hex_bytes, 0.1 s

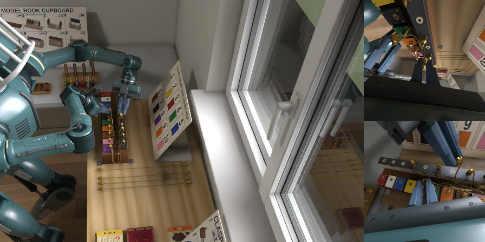R -220 1220 1303, 59 70 40, 56 1 -83, 10. L -151 1196 1271, -15 78 -61, 97 -1 -26, 10. Base. Camera 1349, 6 69 72, 100 -8 0

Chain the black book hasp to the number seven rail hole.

7D27C8827800800800FFC82E80A833800800800FFC800800800
